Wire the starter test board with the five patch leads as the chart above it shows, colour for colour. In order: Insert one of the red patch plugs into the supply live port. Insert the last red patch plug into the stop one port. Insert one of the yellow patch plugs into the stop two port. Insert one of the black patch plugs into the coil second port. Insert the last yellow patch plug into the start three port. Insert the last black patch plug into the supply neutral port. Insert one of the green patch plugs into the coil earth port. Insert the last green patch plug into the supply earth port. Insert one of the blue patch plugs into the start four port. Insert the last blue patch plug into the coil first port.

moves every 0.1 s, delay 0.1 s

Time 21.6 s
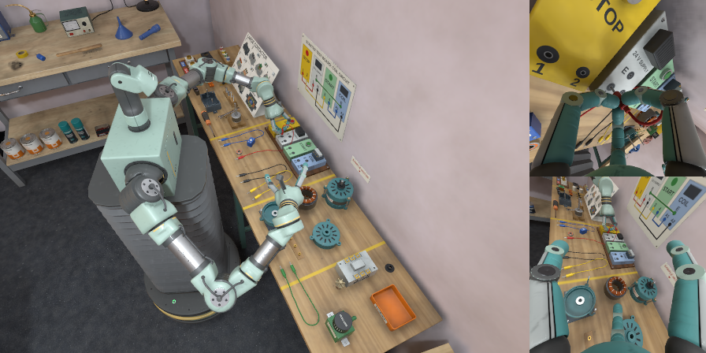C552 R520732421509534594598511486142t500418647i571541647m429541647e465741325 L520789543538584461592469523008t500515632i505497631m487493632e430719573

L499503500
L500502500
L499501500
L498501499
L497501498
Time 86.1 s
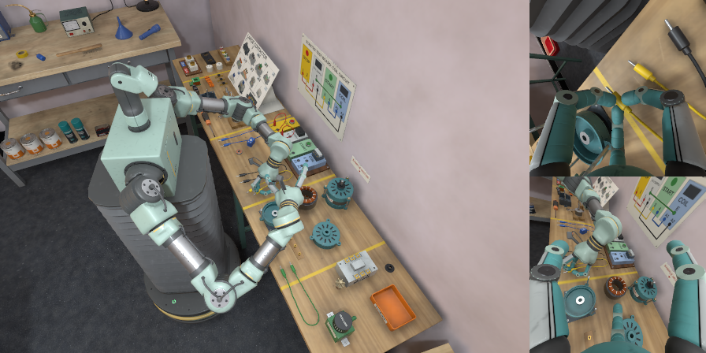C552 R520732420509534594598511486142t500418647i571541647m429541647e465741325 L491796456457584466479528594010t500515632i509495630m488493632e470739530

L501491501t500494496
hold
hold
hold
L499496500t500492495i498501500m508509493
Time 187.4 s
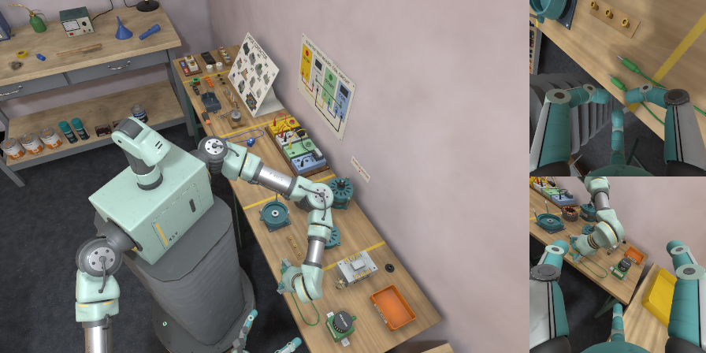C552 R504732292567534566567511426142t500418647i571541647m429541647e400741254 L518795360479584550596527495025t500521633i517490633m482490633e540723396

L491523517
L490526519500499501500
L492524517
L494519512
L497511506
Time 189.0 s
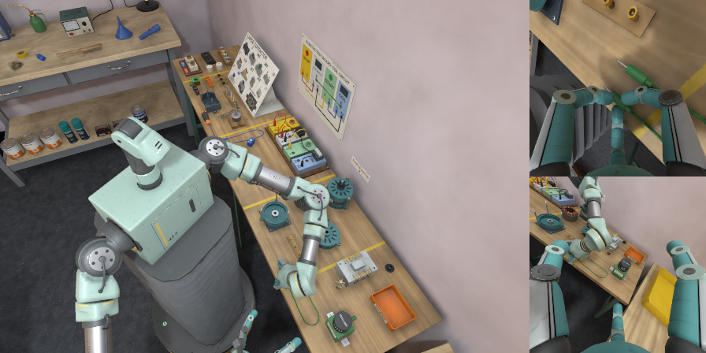C552 R504732292567534566567511426142t500418647i571541647m429541647e400741254 L515806366478584550596527497013t500514633i513493633m488493633e538731402

Lt500497498i495503497m504502497
L499501502m503502497
L499501502i497502499
Lm503503497
L499502502
Li499500501
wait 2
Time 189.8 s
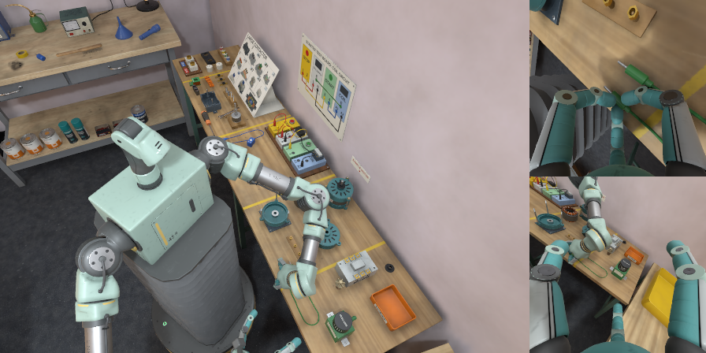C552 R504732292567534566567511426142t500418647i571541647m429541647e400741254 L515806366478584550596527497010t500514632i510494630m489492632e538731402

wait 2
L499499501i500500502m503505497
L500494501
L500488499
L501483498t500497498i501500502m502504497
L500485498t500498498m502503498
L500491500
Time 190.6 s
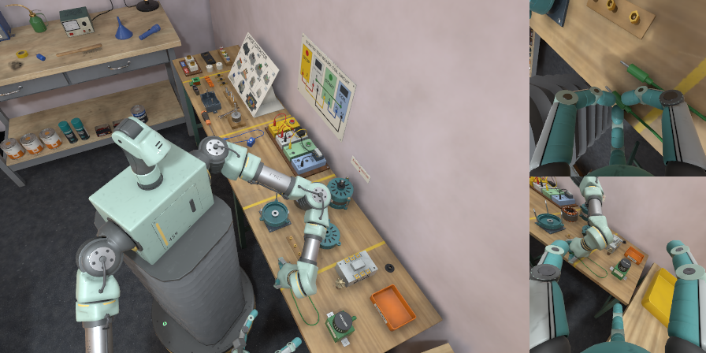C552 R504732292567534566567511426142t500418647i571541647m429541647e400741254 L515803366478584550596528497011t500515632i511494632m488493632e539729402

hold
L500498501
hold
L500497500t500497498i499500499m503504497
L500489499t500495497i497502497m505506495
L501479497t500494497i496502497m506506495
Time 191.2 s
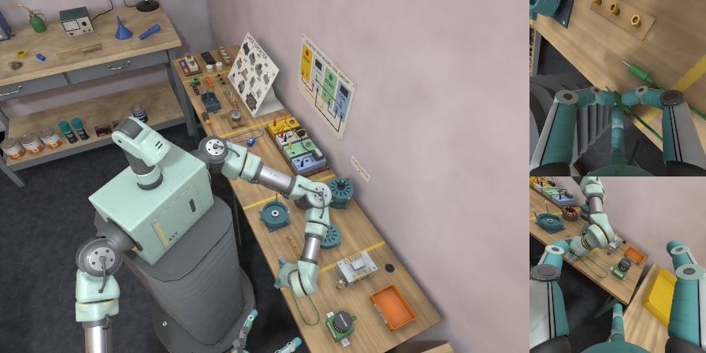C552 R504732292567534566567511426142t500418647i571541647m429541647e400741254 L515801366478584550596528497011t500515632i511494632m488493632e539728402

L502473496m507506495
L501474497i498501500m507507495
L501483498t500494496m507507494
L500491500
hold
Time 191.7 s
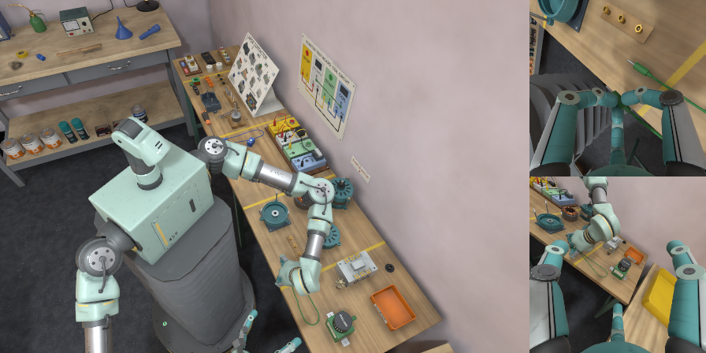C552 R504732292567534566567511426142t500418647i571541647m429541647e400741254 L516793364478584550596528497009t500514632i508496630m488493633e541722401

hold
Li500500501m507508493
hold
hold
L499496501t500492494i499501500m508509492
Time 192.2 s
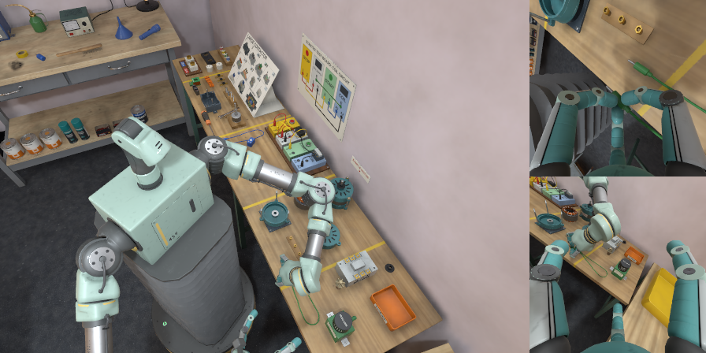C552 R504732292567534566567511426142t500418647i571541647m429541647e400741254 L516792364478584550596528497009t500514632i508496631m488493633e541722401

L499494501t500489492i495503497m511512488
L499494501m512512488
hold
Li497502499m512513487
hold
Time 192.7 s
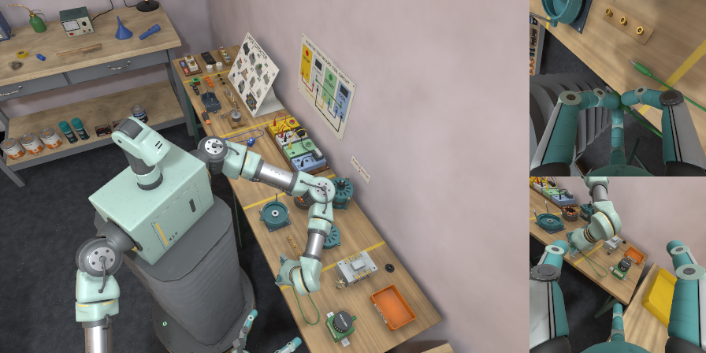C552 R504732292567534566567511426142t500418647i571541647m429541647e400741254 L516791364478584550596528497007t500514632i506497629m488493633e541721401

Lt500488491i499501501
Li505497506m513513487
Li499500503
Li495502502
hold
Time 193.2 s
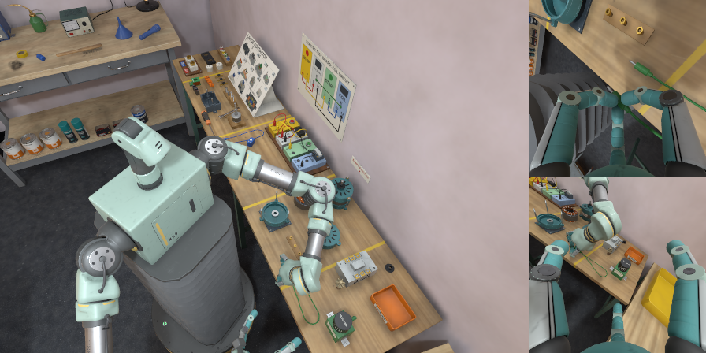C552 R504732292567534566567511426142t500418647i571541647m429541647e400741254 L516791364478584550596528497009t500514632i508496632m488493633e541721401

Li493503500
Li494504500
Li494504500
hold
hold
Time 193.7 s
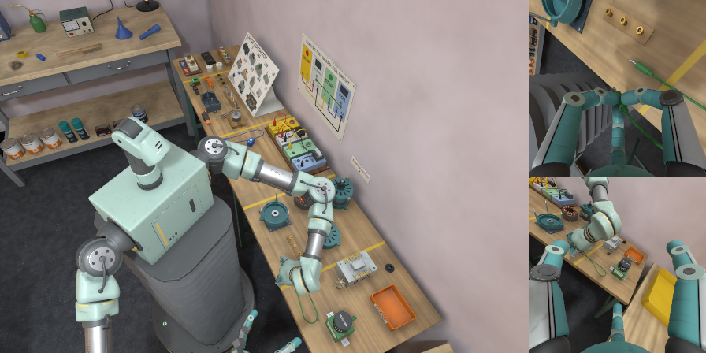C552 R504732292567534566567511426142t500418647i571541647m429541647e400741254 L516791364478584550596528497008t500514633i507496637m487494633e541721401

hold
hold
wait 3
L500488501498500499500
L500477502495500498500
L500460502492500496500e508481517
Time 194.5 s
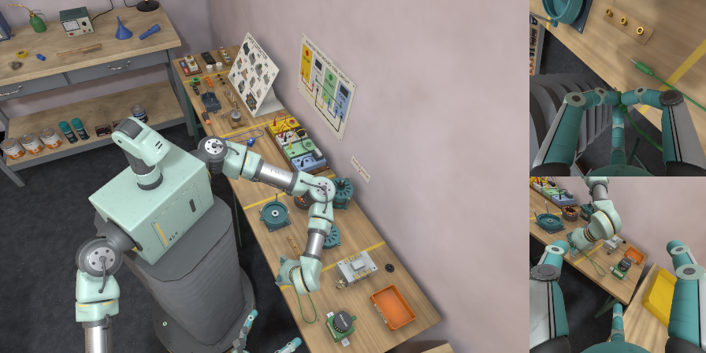C552 R504732292567534566567511426142t500418647i571541647m429541647e400741254 L516790364478584549596527497008t500514633i506497637m487494633e541721401

L500448503490500495500
L500434503487500494500
L501426503485500493500
L500421503484500493500
L500420504484500493500
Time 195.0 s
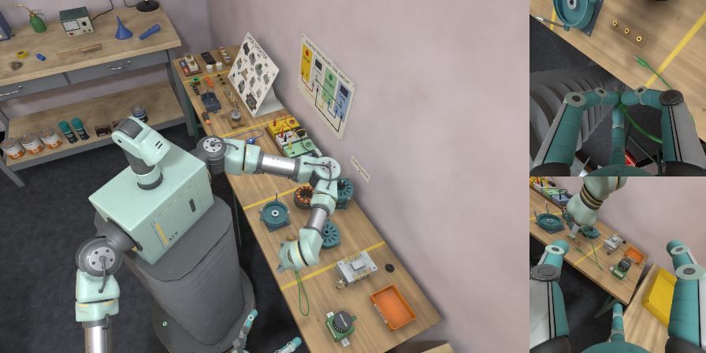C552 R504732292567534566567511426142t500418647i571541647m429541647e400741254 L516765364486593533598518492008t500514633i506497637m487494633e545709410

L500419504484500493500
L500419504485500493500
L500419503485500493500
L500420503485500493500
L500420503484500492500
